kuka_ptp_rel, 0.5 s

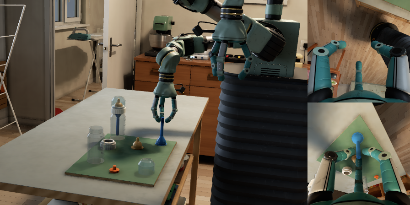R joints 81 -11 -95 82 -129 96 134, 413 181 116, 2 9 -100, -34 94 8, 21, tips 0 -19 146, 16 9 147, -16 9 147. L joints 119 19 71 110 -85 -106 37, 163 587 381, -1 0 -100, 72 -69 -1, 67, tips 0 41 147, 36 -21 147, -36 -21 147. Torso joints 417. Camera 116 1749 565, 20 -95 -23, -97 -22 5

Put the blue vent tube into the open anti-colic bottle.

R: PTP_REL {A1 -0.14, A2 0.01, A3 -0.10, A4 0.00, A5 -0.07, A6 -0.13, A7 0.09}
R: GRIP(0.0)
R: SET_thumb({thumb_x 0.0, thumb_y 7.4, thumb_z 0.0})
R: SET_index({index_x -7.0, index_y -4.0, index_z 0.2})
R: SET_middle({middle_x 7.0, middle_y -4.0, middle_z 0.2})
L: GRIP(67.7)
